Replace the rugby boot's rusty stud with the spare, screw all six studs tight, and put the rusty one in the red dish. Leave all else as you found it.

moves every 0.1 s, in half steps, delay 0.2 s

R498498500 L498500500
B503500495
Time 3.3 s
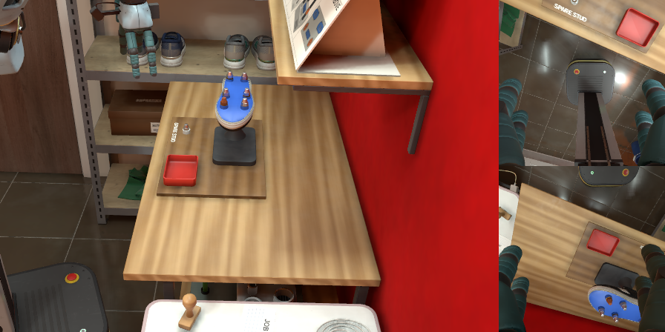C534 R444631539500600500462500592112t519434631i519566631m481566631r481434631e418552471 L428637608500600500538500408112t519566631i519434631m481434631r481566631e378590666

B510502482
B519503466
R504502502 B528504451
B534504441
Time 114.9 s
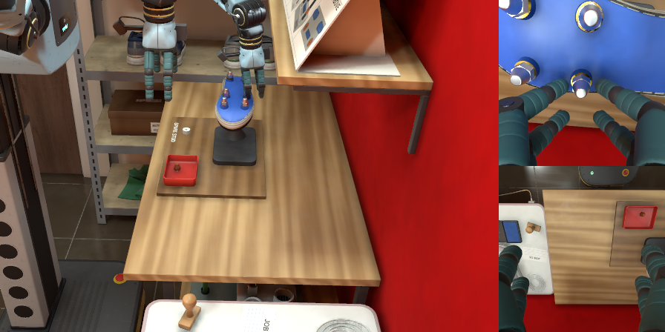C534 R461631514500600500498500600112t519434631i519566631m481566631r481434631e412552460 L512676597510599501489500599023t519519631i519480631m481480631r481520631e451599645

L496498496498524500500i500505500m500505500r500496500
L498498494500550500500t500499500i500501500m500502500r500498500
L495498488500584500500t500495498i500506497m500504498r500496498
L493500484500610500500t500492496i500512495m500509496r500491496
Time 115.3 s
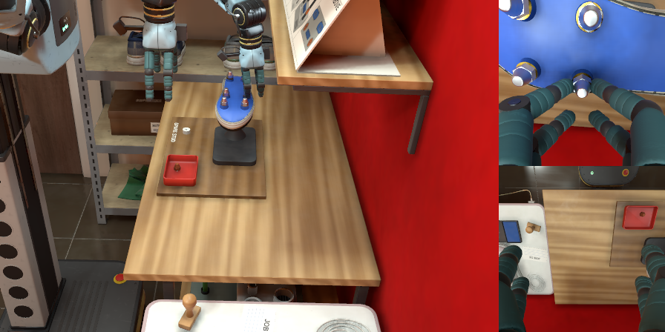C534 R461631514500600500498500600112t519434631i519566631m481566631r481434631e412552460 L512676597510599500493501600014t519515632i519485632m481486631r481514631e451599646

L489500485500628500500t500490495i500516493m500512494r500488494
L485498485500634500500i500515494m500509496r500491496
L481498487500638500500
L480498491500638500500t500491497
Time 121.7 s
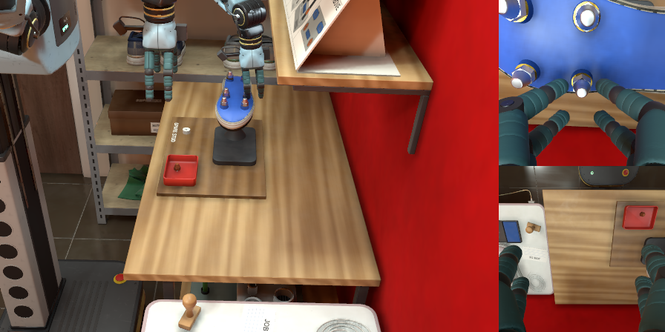C534 R461631514500600500498500600112t519434631i519566631m481566631r481434631e412552460 L512676597510599501494500600025t519521631i519479631m481479631r481521631e451598645

hold
Lt500496500i500505500m500505500r500496500
L498498500500504500500t500496500i500505500m500505500r500496500
L498498498500524500500t500496500i500505500m500505500r500496500
L496498494500550500500t500498500i500501500r500496500
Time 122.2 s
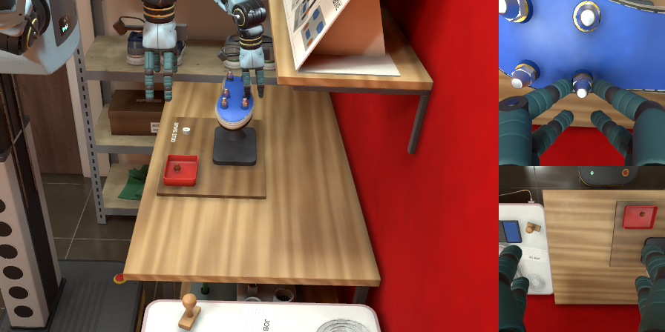C534 R461631514500600500498500600112t519434631i519566631m481566631r481434631e412552460 L512676597510599501494500600016t519516631i519484631m481484631r481517631e451599645

L494500490500580500500t500497499i500506498m500504499r500496499
L491500486500604500500t500490496i500517493m500514494r500486494
L489500485500618500500t500483492i500527486m500523487r500477488
L487500487500624500500t500482491i500529484m500522487r500478487
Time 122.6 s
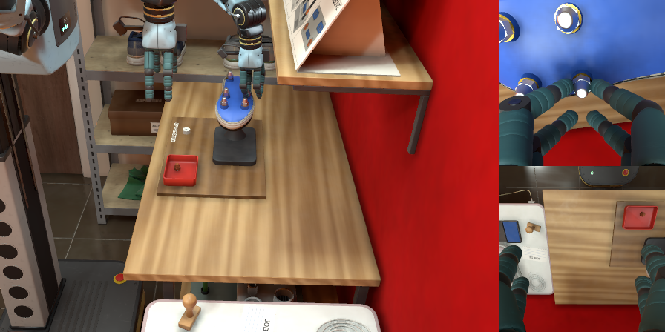C534 R461631514500600500498500600112t519434631i519566631m481566631r481434631e412552460 L512676596510599497526500596013t519515631i519485631m481489630r481512630e451599646

L485498489500626500500t500481491i500529484r500481489
L482498491500628500500
L480498495500628500500t500482492
L480498497500628500500
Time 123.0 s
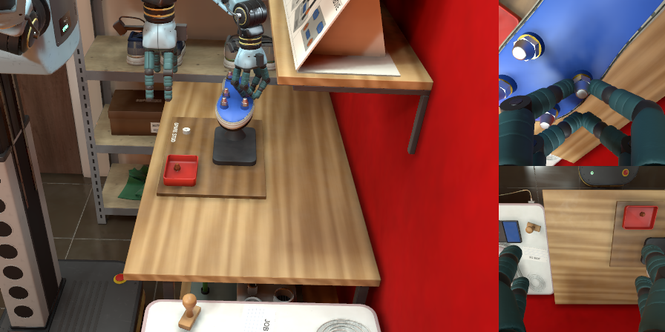C534 R461631514500600500498500600112t519434631i519566631m481566631r481434631e412552460 L510677593505600492585500553010t519513630i519487631m481495628r481506628e451601646

L480498501500626500500e502504494
L480498505500626500500e502500492
Re504498502 L480498509500626500500
L483498511500626500500
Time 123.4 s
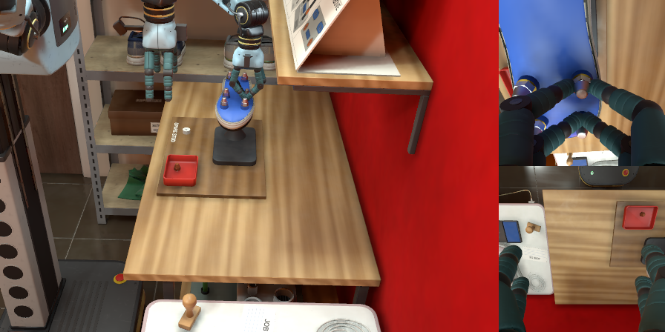C534 R461631514500600500498500600112t519434631i519566631m481566631r481434631e412552460 L507677592498600491598500480010t519513630i519487631m481495628r481506628e451603646

L485498515500626500500
L487498515500624500500
L491498514500610500500
L493498514500592500500
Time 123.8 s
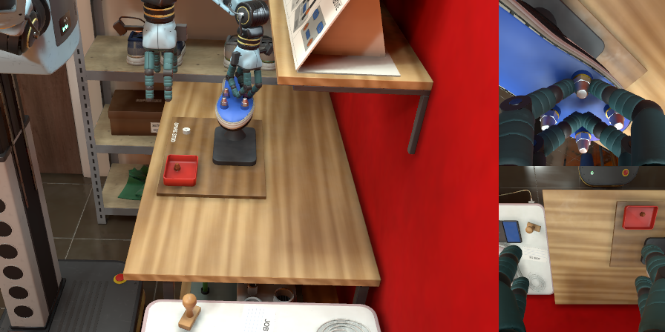C534 R461631514500600500498500600112t519434631i519566631m481566631r481434631e412552460 L504677594492600495558501418010t519513630i519487631m481495628r481506628e451604645

L495498512500574500500
L496498510500562500500
L498498508500552500500
L498498508500544500500
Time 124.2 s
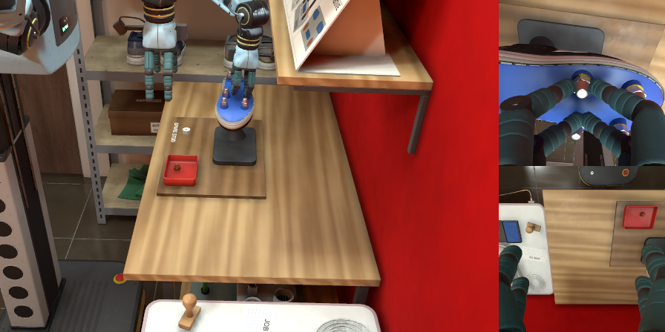C534 R461631514500600500498500600112t519434631i519566631m481566631r481434631e412552460 L503677596490599500507501400011t519513630i519487631m481495628r481506628e451604645

L498498506500538500500
L498498506500532500500e502496496
L498498504500522500500
hold
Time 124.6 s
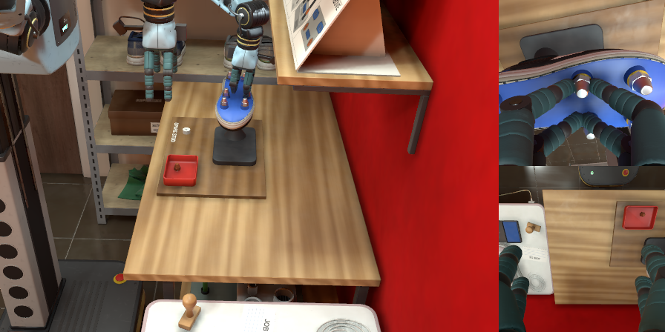C534 R461631514500600500498500600112t519434631i519566631m481566631r481434631e412552460 L503677598490599502481501402011t519513630i519486631m481495628r481506628e451604645

hold
hold
hold
L498480500t499491496i500516493m500510495r500490495
L492464500498498500500t499500500i500499500m500499500r500499500
